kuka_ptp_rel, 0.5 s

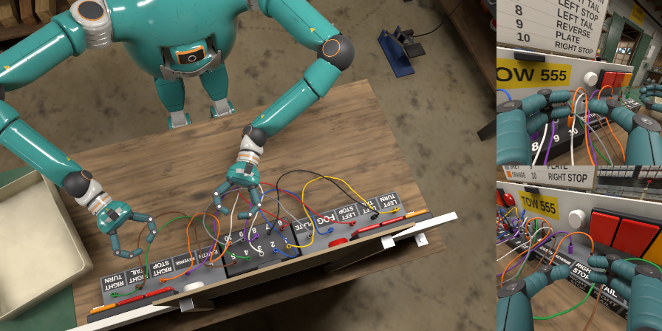R joints 109 85 -108 103 -51 -12 -126, 671 -252 116, 81 48 -33, 54 -83 12, 22, tips 0 -20 129, 12 19 131, -12 19 131. L joints 114 49 -108 103 -25 -52 -132, 666 -20 147, 85 -53 -3, -52 -85 13, 22, tips 0 20 129, 12 -19 130, -12 -19 130. Torso joints 417. Base. Camera 884 -59 1110, -33 12 -94, 30 95 1

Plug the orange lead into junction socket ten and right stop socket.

R: PTP_REL {A1 5.85, A2 7.34, A3 5.48, A4 1.80, A5 -4.93, A6 30.88, A7 -5.18}
R: GRIP(22.5)
L: PTP_REL {A1 3.27, A2 21.63, A3 0.15, A4 6.67, A5 -25.00, A6 36.33, A7 10.98}
L: GRIP(22.7)
